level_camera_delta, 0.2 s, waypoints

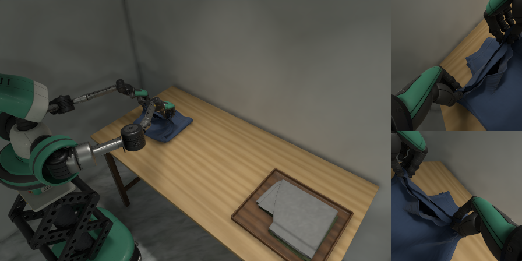R -226 1044 1294, 4 100 8, 43 -9 90, 0, tips 18 37 125, 21 52 126, 8 50 126, -12 47 122, -28 49 109. L -371 1049 1415, 7 100 4, -82 7 -57, 0, tips 15 -35 125, 21 -51 126, 2 -50 125, -12 -47 122, -28 -49 109. Base. Camera 1930, -3 67 74, 100 5 0

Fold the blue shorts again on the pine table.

R519538520502501499500t503538480i497476488m497489494r500500500l500501500 L517538522502500498501t505462481i498522490m504510494r500499500l500500500 B501500500
